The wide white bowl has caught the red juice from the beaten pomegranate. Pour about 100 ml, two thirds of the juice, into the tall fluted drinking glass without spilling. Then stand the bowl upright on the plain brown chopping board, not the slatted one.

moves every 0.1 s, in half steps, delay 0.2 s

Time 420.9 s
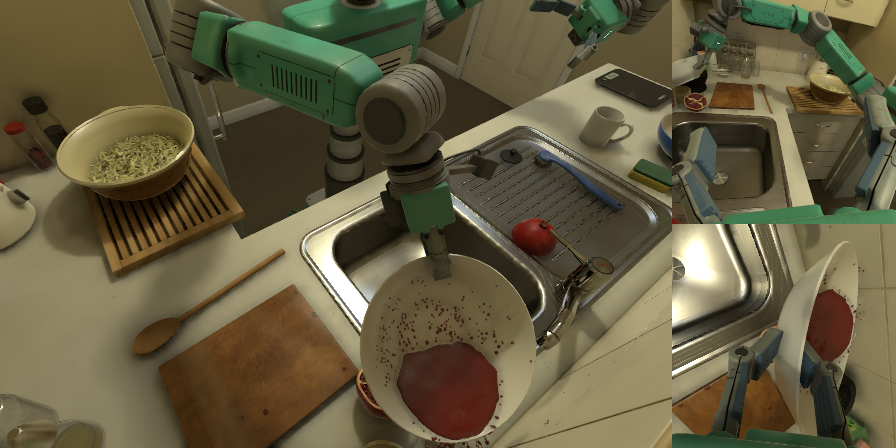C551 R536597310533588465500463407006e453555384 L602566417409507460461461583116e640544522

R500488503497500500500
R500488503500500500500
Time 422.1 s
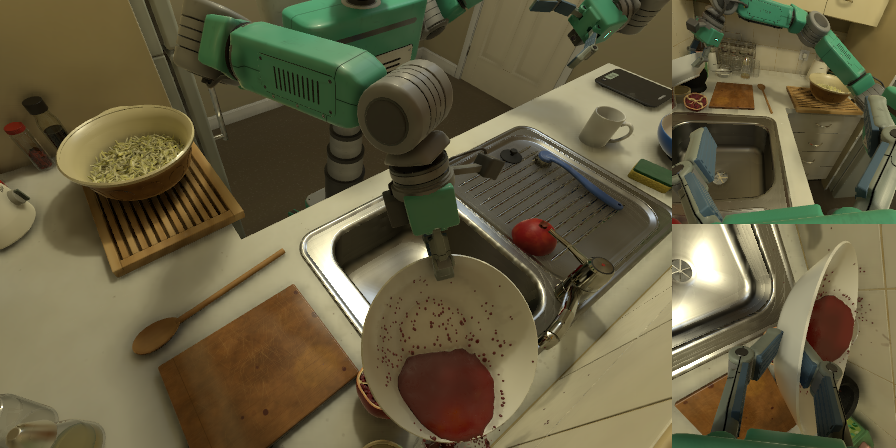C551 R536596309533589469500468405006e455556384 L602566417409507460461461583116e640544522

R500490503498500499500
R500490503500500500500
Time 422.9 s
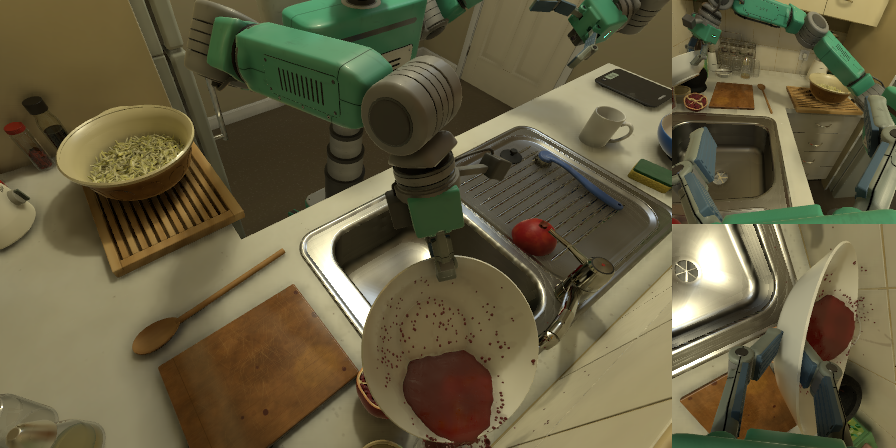C551 R536595308532591473500472404006e459557383 L602566417409507460461461583116e640544522

R499488502500500500500
R500488503500500500500
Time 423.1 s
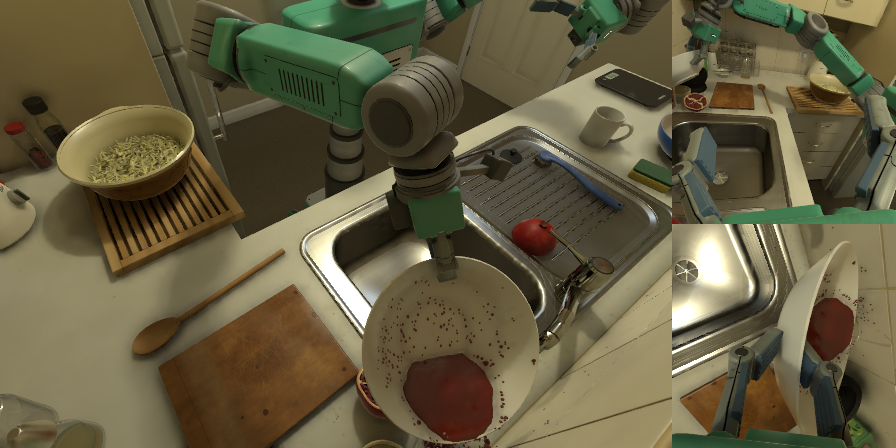C551 R537595308532591473500472404006e460557383 L602566417409507460461461583116e640544522

R500490500500500500500
R502488501
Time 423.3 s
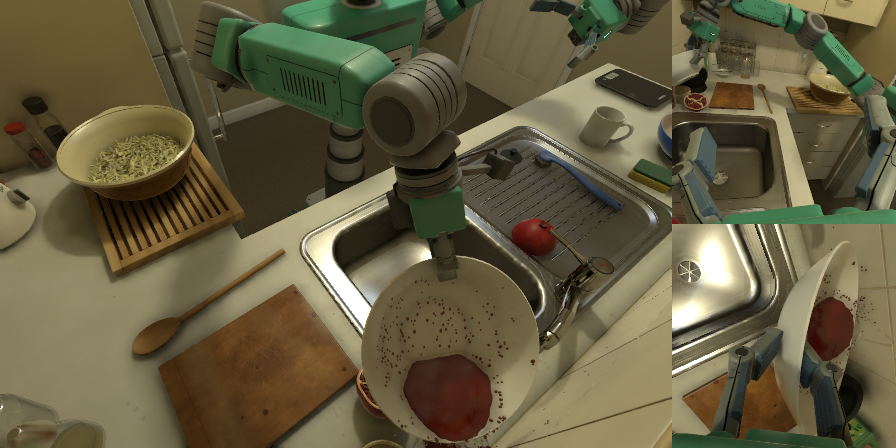C551 R536594308532591475500473404006e461558383 L602566417409507460461461583116e640544522

R500488500500500500500
R499486502502500501500
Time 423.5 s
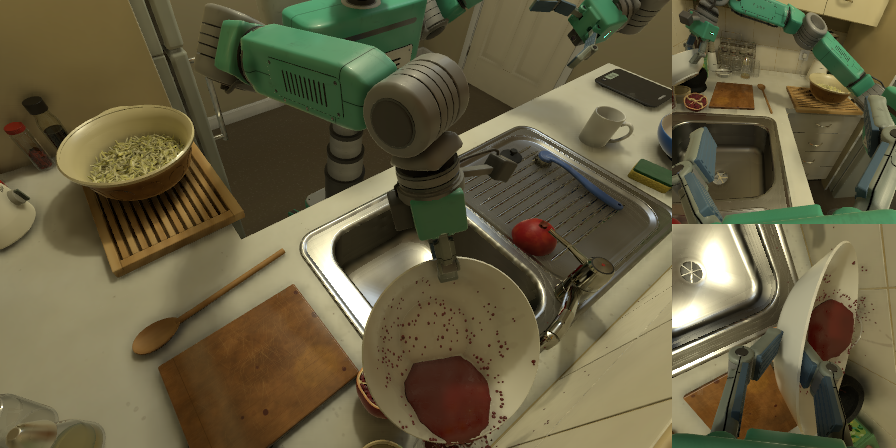C551 R537594307532592476500475403006e462558383 L602566417409507460461461583116e640544522

R499488502
R502490501499500502500
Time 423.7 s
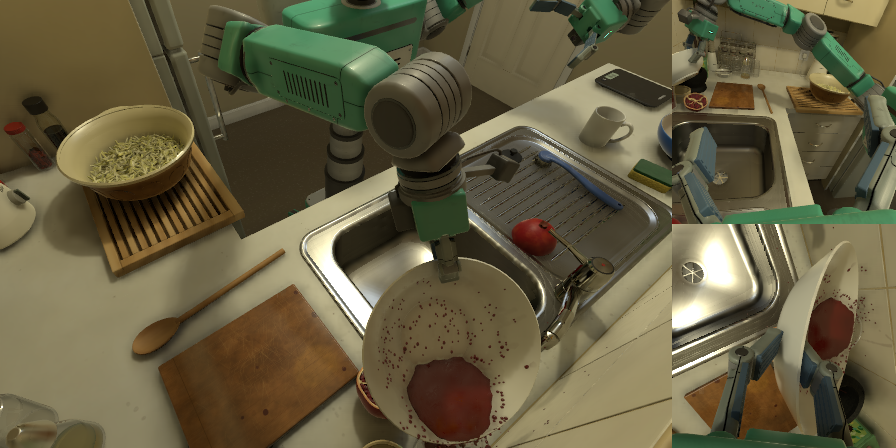C551 R537593307532592477500476403006e464559383 L602566417409507460461461583116e640544522

hold
hold
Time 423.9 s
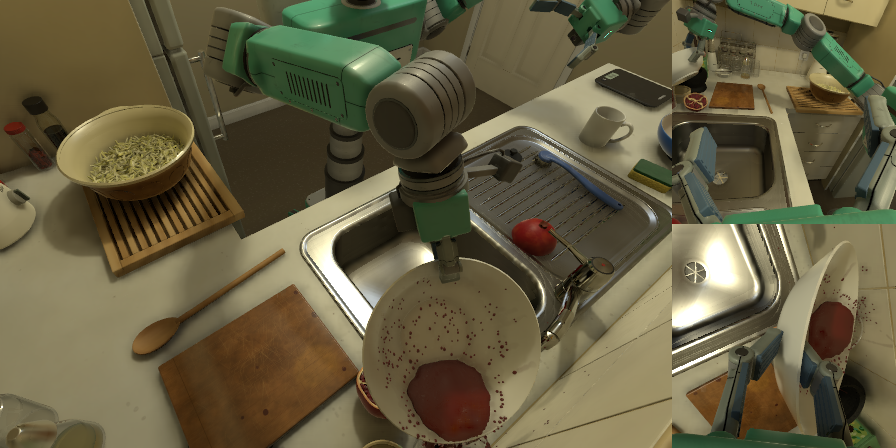C551 R537593306531593478501477403006e465559383 L602566417409507460461461583116e640544522

hold
R498494509494500498500
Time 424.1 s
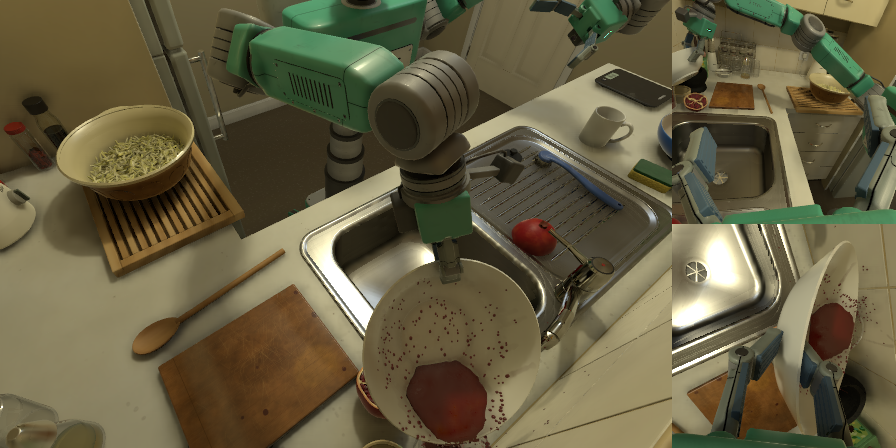C551 R537593306531593479501478402006e467560383 L602566417409507460461461583116e640544522

R497498510491500498500
R496504515488500499500
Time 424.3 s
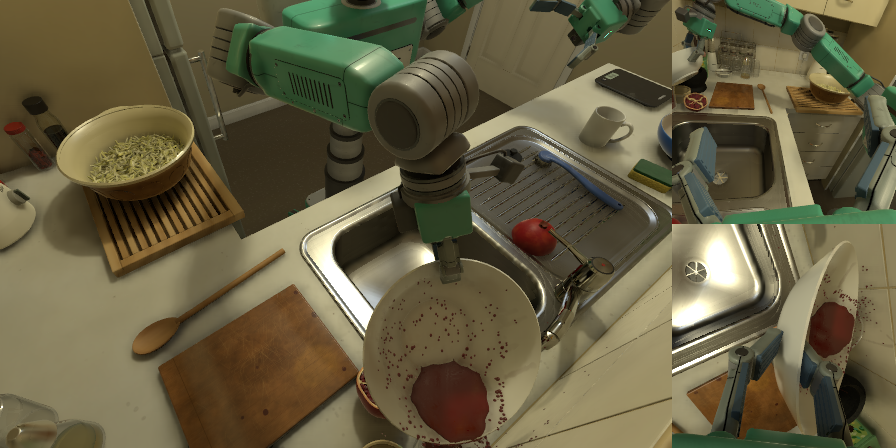C551 R537593306531593479501477403006e467560383 L602566417409507460461461583116e640544522

R498506516488500499500
R496504515487500497500
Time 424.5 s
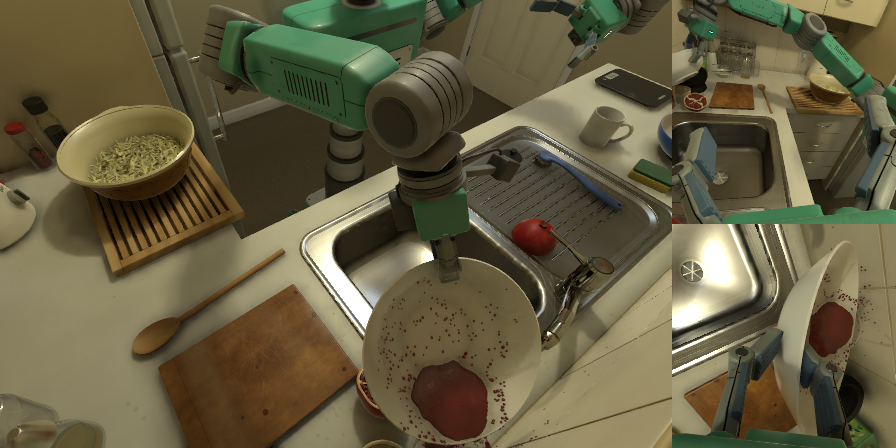C551 R537593307531592476500474403006e464559383 L602566417409507460461461583116e640544522

R497504513488500499500
R497502513488500499500
